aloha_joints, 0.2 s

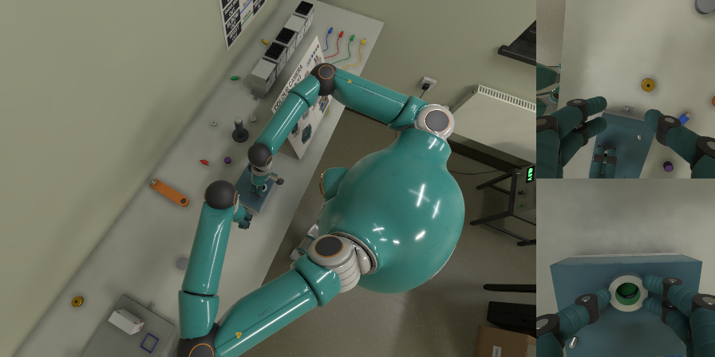R joints 109 16 -88 89 97 -74 -11, 361 122 90, -4 1 -100, -25 97 2, 30, tips 0 -23 145, 12 25 147, -12 24 146. L joints 61 92 -33 133 -77 94 83, 328 299 203, 0 -1 -100, 92 40 0, 37, tips 0 28 145, 12 -27 147, -12 -26 147. Torso joints 464. Base. Camera 139 376 969, 24 -31 -92, -77 -64 2
[1.066, 1.602, -0.578, 2.323, -1.343, 1.648, 1.450, 0.29, 0.000, 0.028, 0.145, 0.012, -0.027, 0.147, -0.012, -0.026, 0.147, 1.898, 0.280, -1.542, 1.556, 1.697, -1.293, -0.191, 0.24, 0.000, -0.023, 0.145, 0.012, 0.025, 0.147, -0.012, 0.024, 0.146, 0.464, 0.000, 0.000, 0.000]

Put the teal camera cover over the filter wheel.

[1.066, 1.602, -0.578, 2.324, -1.342, 1.648, 1.450, 0.30, 0.000, 0.028, 0.145, 0.012, -0.027, 0.147, -0.012, -0.026, 0.146, 1.898, 0.280, -1.542, 1.557, 1.697, -1.292, -0.186, 0.28, 0.000, -0.026, 0.145, 0.012, 0.028, 0.147, -0.012, 0.027, 0.147, 0.464, 0.000, 0.000, 0.000]
